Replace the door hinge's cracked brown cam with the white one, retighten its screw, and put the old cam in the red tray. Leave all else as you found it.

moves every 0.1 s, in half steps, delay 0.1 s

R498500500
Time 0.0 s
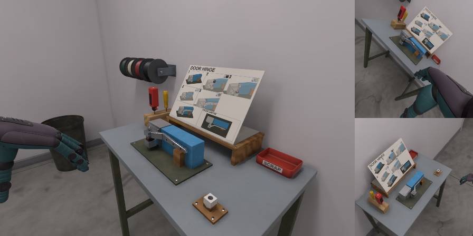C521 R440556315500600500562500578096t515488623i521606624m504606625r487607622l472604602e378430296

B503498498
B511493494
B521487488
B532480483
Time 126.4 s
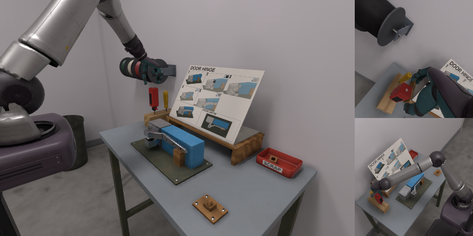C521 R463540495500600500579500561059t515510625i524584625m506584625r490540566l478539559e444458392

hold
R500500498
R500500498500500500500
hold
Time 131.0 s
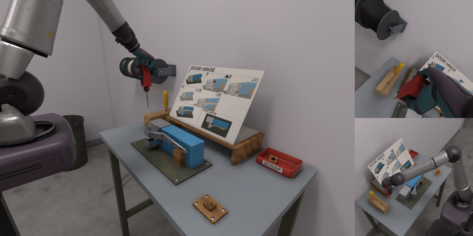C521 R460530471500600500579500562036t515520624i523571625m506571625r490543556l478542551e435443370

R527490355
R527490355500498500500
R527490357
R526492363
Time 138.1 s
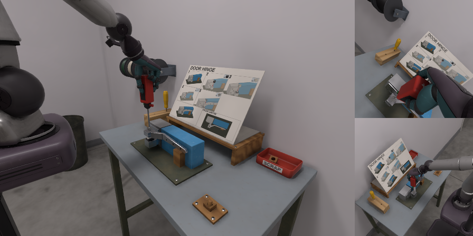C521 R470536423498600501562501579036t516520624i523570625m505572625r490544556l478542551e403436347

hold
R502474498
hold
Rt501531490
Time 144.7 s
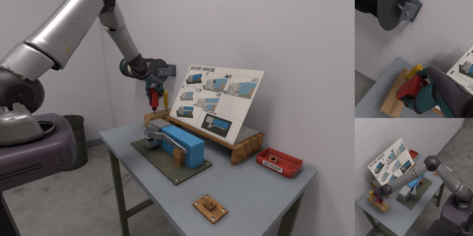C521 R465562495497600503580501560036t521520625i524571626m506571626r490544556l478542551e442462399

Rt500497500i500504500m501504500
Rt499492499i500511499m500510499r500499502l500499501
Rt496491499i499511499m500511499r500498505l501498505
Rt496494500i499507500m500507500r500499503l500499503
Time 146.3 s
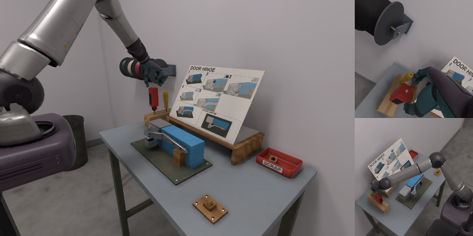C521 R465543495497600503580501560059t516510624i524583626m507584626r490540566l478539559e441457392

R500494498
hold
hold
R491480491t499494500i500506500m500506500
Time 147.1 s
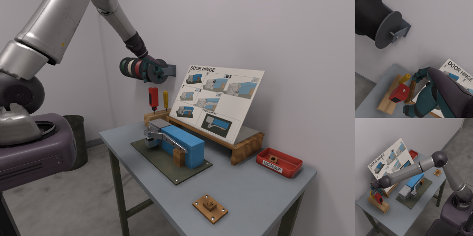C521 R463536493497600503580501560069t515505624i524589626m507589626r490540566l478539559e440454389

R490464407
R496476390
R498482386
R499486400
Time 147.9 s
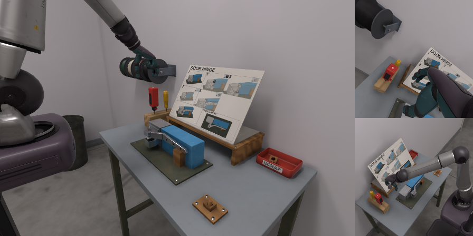C521 R461528465497600503580500560070t515504624i524589626m507589626r490540566l478539559e428440365

hold
hold
hold
hold
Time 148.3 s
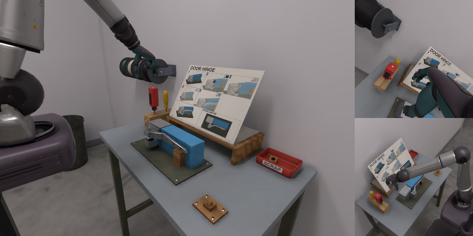C521 R461528465497600503580501560070t515504624i524589626m507589626r490540566l478539559e427440364

hold
hold
hold
hold
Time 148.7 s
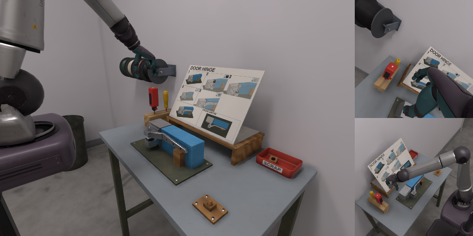C521 R461528465497600503580501560070t515504624i524589626m507589626r490540566l478539559e427440364

done
